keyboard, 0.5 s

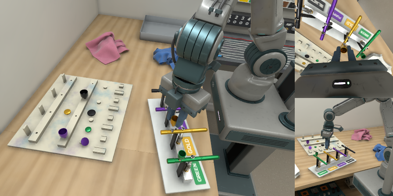R 111 384 320, 0 100 0, 67 0 -74, 21. Base. Camera 1341, 7 70 71, 100 -9 0

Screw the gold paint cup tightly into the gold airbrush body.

> d1 f11 s1 x21
